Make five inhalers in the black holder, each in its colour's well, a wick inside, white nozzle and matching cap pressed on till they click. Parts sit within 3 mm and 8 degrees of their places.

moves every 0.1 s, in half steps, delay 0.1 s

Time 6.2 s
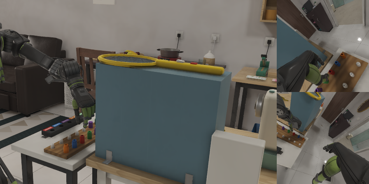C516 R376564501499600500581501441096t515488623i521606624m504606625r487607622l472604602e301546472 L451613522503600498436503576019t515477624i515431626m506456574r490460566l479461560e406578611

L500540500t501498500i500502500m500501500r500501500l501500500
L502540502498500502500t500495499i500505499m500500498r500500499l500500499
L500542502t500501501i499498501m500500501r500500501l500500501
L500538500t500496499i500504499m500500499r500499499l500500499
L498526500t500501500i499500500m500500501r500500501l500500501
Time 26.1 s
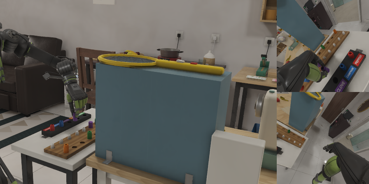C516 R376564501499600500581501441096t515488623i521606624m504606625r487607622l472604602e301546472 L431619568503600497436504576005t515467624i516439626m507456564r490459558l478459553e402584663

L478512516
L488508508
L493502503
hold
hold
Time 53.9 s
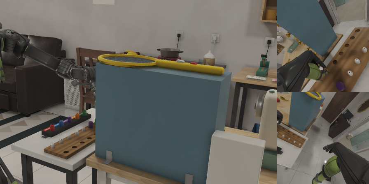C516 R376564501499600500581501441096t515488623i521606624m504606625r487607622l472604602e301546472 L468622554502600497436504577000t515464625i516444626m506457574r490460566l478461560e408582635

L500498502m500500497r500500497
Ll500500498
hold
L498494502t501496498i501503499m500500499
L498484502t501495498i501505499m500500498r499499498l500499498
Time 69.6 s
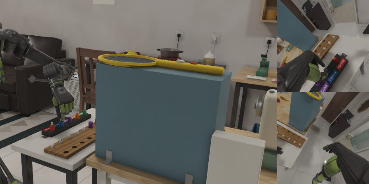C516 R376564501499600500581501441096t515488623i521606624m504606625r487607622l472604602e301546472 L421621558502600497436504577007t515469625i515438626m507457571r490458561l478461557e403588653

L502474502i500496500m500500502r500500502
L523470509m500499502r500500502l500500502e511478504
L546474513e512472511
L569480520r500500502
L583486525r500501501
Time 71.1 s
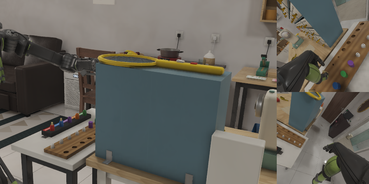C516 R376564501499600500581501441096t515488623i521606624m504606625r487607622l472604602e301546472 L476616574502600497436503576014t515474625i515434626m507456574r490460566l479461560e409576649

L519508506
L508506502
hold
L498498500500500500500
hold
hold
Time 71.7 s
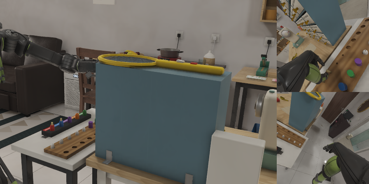C516 R376564501499600500581501441096t515488623i521606624m504606625r487607622l472604602e301546472 L479618575502600497436503576014t515474625i515434626m507456574r490460566l479461560e410577647

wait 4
L497510504t501497499i500503499
L495520503t501496499i500504499m500500499r500500499l500500499
L495520503t501498500i500503500m499500500r499500500l501500500
L496514501t500498500i500502500m500500499r500500499l500500499
L498504500m500500498r500500498l500499498
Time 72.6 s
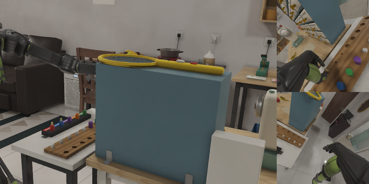C516 R376564501499600500581501441096t515488623i521606624m504606625r487607622l472604602e301546472 L479622576502600497436503576009t515471624i515437625m506456573r490460565l479461559e409578647

Lt500497500i500502500m500500501r500500501l500500501
Lt500499500i500503500m500500501r500500501l501500500
Lt500497500i500504500m500500502r500500502l500500501
Lt499497500i500505500
Li501505500
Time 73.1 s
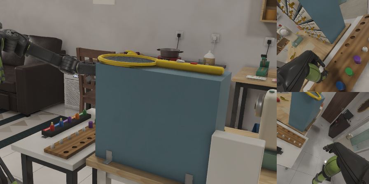C516 R376564501499600500581501441096t515488623i521606624m504606625r487607622l472604602e301546472 L479622576502600497436503576005t515468624i516440625m507456574r490460566l479461559e409578647

Lt500497500i501505500
Lt500496500i500505500
Li500505500
Lt500498500i500503499
Li501503498m500500498r500500498l501500499
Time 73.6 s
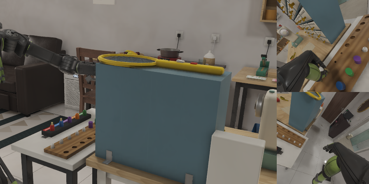C516 R376564501499600500581501441096t515488623i521606624m504606625r487607622l472604602e301546472 L479622575502600497436503576000t515465625i516445627m507456574r490460566l478461559e409578647

Li501503498m500500497r500500497l501500498
Lt501497499i500500499
hold
hold
L498486500t501493498i500500499m500500498r500499498l500499499
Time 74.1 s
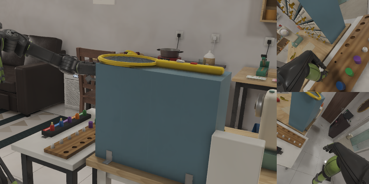C516 R376564501499600500581501441096t515488623i521606624m504606625r487607622l472604602e301546472 L479622575502600497436503576000t515467625i517448626m507456571r490460563l479461557e409578647

L494472501t501492497i500501498m500500497l500499498
L478458500r500500497
L457452500m500500497r500499498l500500498
L431458496t500496499i501505498r500499498l500500498
L413468495e491494545
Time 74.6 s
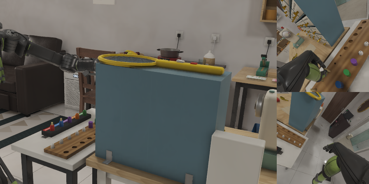C516 R376564501499600500581501441096t515488623i521606624m504606625r487607622l472604602e301546472 L472613575502600497436504576000t515464623i516445625m507456568r490459560l479460555e408576653

L403478495
L399484494
L398492492
L400496492500500500500
L407500494
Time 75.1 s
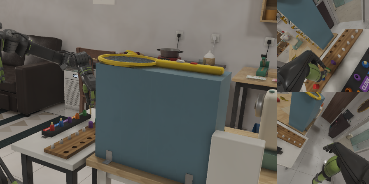C516 R376564501499600500581501441096t515488623i521606624m504606625r487607622l472604602e301546472 L446609573503600497436504577000t515465624i516445625m507456567r490458560l479460554e405577663

L417502496
L434506495
L454508495
L472508496
L486504499
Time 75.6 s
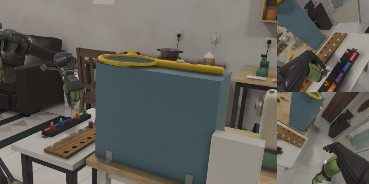C516 R376564501499600500581501441096t515488623i521606624m504606625r487607622l472604602e301546472 L428611571503600497436504577000t515465624i516445625m507456567r490458559l479460554e403579665

hold
L496498499
L498498500
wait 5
L500500500
L500502500
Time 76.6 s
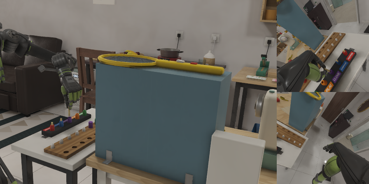C516 R376564501499600500581501441096t515488623i521606624m504606625r487607622l472604602e301546472 L427611571502600497436503577000t515465624i516445625m507456567r490458559l479460554e403579665

L498506500
L498508500
hold
hold
hold
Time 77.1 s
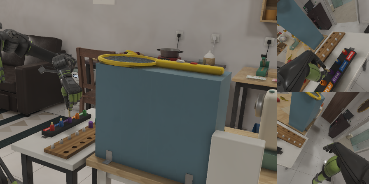C516 R376564501499600500581501441096t515488623i521606624m504606625r487607622l472604602e301546472 L427613571502600497436503577000t515465624i516445625m507456567r490458559l479460554e403580665

L498502500
L498506500
L498510500
L498512500
L498518500
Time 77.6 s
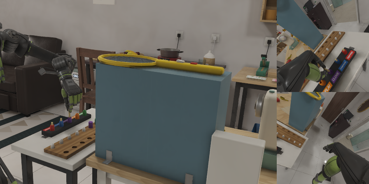C516 R376564501499600500581501441096t515488623i521606624m504606625r487607622l472604602e301546472 L427616571502600497436503577000t515465624i516445625m507456567r490458559l479460554e402581665

L498522500
L498520500
L500514500
L500506500
hold
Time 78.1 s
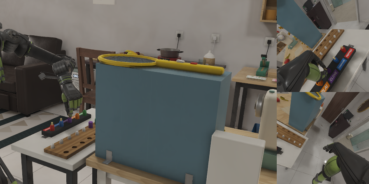C516 R376564501499600500581501441096t515488623i521606624m504606625r487607622l472604602e301546472 L428621571502600497436503577000t515465624i516445625m507456567r490458559l479460554e401582665

hold
Lt500497500i500504499
Lt500499500i500501500
Lt500501500i500499500
L498498500t500503500i500497500
hold
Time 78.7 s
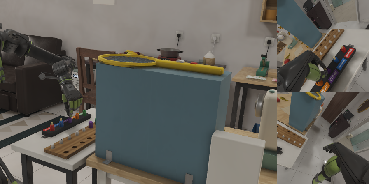C516 R376564501499600500581501441096t515488623i521606624m504606625r487607622l472604602e301546472 L428621571502600497436503577001t515466624i516444626m507456567r490458559l479460554e401582665

hold
Lt500499500i499496500m500500502r500500502l500500502
Lt500499500m500499504r500500503
hold
Lt501501500i500498500m500499503l500500502
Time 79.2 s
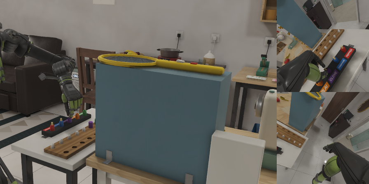C516 R376564501499600500581501441096t515488623i521606624m504606625r487607622l472604602e301546472 L428621571502600497436503577004t515467624i515440625m507456570r490458562l478460556e401582665

L498496502t500506500i499494500m500500502r499500502
L498484502m499500502l500500502
L504472503t500505500r500500502l500500502
L529470508i500498500m500500502
L556476513r500501501
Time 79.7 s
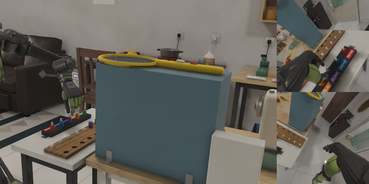C516 R376564501499600500581501441096t515488623i521606624m504606625r487607622l472604602e301546472 L430616571502600497436504577013t515473624i515434625m506455573r490458564l478460558e402580666

L580484520m500501501r500501501l501501501
L595490525m500501501
L603494527r500501501
L601496524
L599498524500500500500
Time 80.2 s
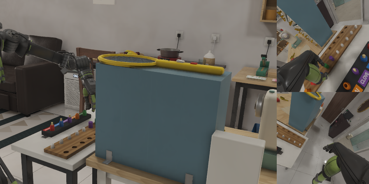C516 R376564501499600500581501441096t515488623i521606624m504606625r487607622l472604602e301546472 L457614578502600497436503577013t515473624i515434625m506456575r490460566l479461559e405577664

L597500524
L593502525
L582504520
L562506515
L543506511
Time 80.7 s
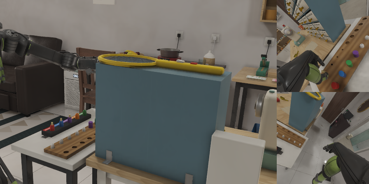C516 R376564501499600500581501441096t515488623i521606624m504606625r487607622l472604602e301546472 L480616585501600497436503577013t515473624i515434625m506456575r490460566l479461559e409575653

L525506507500500498500
L510504502
L502500500
hold
hold
hold
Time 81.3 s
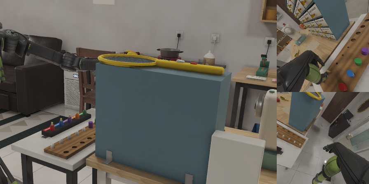C516 R376564501499600500581501441096t515488623i521606624m504606625r487607622l472604602e301546472 L484617586502600497436503577013t515473624i515434625m506456575r490460566l479461559e409575651

hold
hold
L496496499
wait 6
L498510502t500496500i500505500
L498522502
L496522501t500496500e498504500
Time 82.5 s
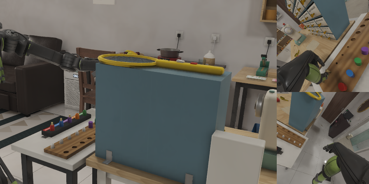C516 R376564501499600500581501441096t515488623i521606624m504606625r487607622l472604602e301546472 L484620586502600497436503577009t515471624i515437626m506456575r490460566l479461559e409576651

L498512500i500503499m500500499
L498504502t500498499i500503499m500500498r500500498l500500499
Lt500499500m500500499r500499500l500501500
L498496500t500499500i500502500m500500499r500500499l500500499
Lt500498501i500502501m500500501r500500501l500500501
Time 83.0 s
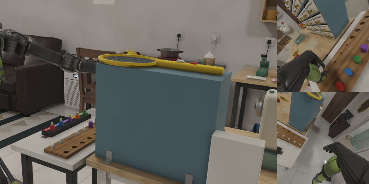C516 R376564501499600500581501441096t515488623i521606624m504606625r487607622l472604602e301546472 L484622586502600497436503576004t515468624i516441625m507456573r490460565l479461559e409576651

Lt500496501i500502501
Lt500496500i501504500
Lt500494500i501505500
Lt500494500i501505500
Lt500496499i500503499l500500499
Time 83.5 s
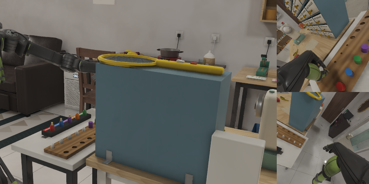C516 R376564501499600500581501441096t515488623i521606624m504606625r487607622l472604602e301546472 L484622586502600497436503576000t515464625i516444626m507456574r490460566l478461560e409576651

Lm500500498r500500498l500500498
Lm500500497
Lr500500497l501499498
hold
hold
L498484500t501495498i501505498m500500498r500499499l500500499
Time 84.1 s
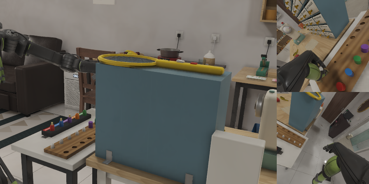C516 R376564501499600500581501441096t515488623i521606624m504606625r487607622l472604602e301546472 L484622586502600497436503576000t515464625i516444626m507456571r490460563l479460557e409576651

L494472501i501506498m500500497r500499498l500500498
L477458502t501494498i501507498m500500497
L459452500m500500497r500499497l500499498
L435458499i501506498
L413468497
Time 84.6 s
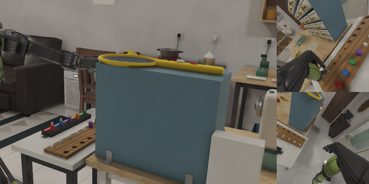C516 R376564501499600500581501441096t515488623i521606624m504606625r487607622l472604602e301546472 L476612585503600497436504577000t515464624i516445625m507456567r490458560l478459554e408574659

L403478497
L401484496
L401490496
L403494497
L407498496500500500500e487488532
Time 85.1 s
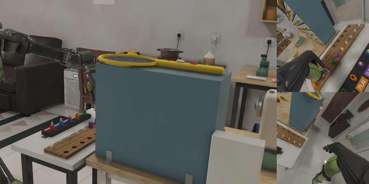C516 R376564501499600500581501441096t515488623i521606624m504606625r487607622l472604602e301546472 L449609584503600497436504577000t515464624i516445625m507456567r490458559l478459554e402572672

L419502496
L435506497
L454506497500500502500
L472506498
L486506499
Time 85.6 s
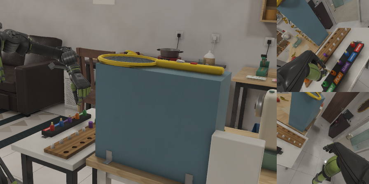C516 R376564501499600500581501441096t515488623i521606624m504606625r487607622l472604602e301546472 L434611583502600497436504577000t515464624i516445625m507456567r490458559l478459554e400571677

hold
hold
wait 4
L498500500
L498504500
L496508499
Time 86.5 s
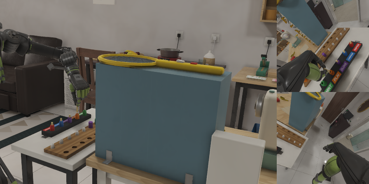C516 R376564501499600500581501441096t515488623i521606624m504606625r487607622l472604602e301546472 L434612583502600497436504577000t515464624i516445625m507456567r490458559l478459554e400572677

L496508499
L498504500
hold
hold
L498502500
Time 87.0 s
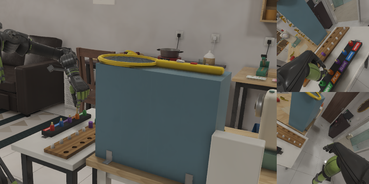C516 R376564501499600500581501441096t515488623i521606624m504606625r487607622l472604602e301546472 L434613583502600497436503577000t515464624i516445625m507456567r490458559l478459554e400572677

L498506500
L498510500
L498512500
L498516500
L498520502
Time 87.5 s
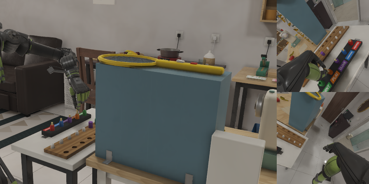C516 R376564501499600500581501441096t515488623i521606624m504606625r487607622l472604602e301546472 L434616583502600497436503577000t515464624i516445625m507456567r490458559l478459554e399573676

L498520502
L498516500
hold
L498500500
hold
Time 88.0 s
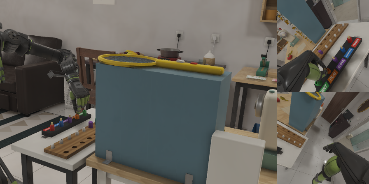C516 R376564501499600500581501441096t515488623i521606624m504606625r487607622l472604602e301546472 L434621583502600497436503577000t515464624i516445625m507456567r490458559l478459554e399575677

hold
Lt500497499i500503499
Lt501500500i500501500
Lt500502500i500498500
Lt500504500i500496500
hold
Lt500502500i499496500
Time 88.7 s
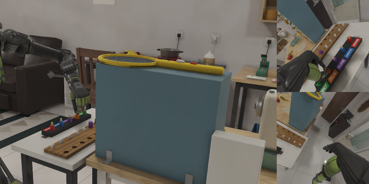C516 R376564501499600500581501441096t515488623i521606624m504606625r487607622l472604602e301546472 L434621583502600497436503577003t515467624i516442625m507456567r490458559l478459554e399575677

Lm500501503r500501503l500500502
Lm500502504r500501505
L498490500t500505500i500493500m500502504
L498476500m500501503r500501503l500500502
L513470505m500500502r500500502
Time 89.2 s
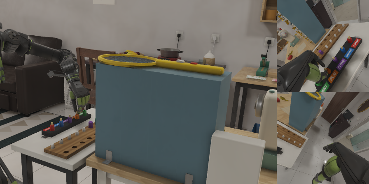C516 R376564501499600500581501441096t515488623i521606624m504606625r487607622l472604602e301546472 L434619583502600497436504577010t515471624i516435625m507458571r490460564l478459556e399574677

L541474510t500502500i499498500
L568480516m500499501l501502502
L588486520m499499501l501502502
L598492522
L602494522m500499501
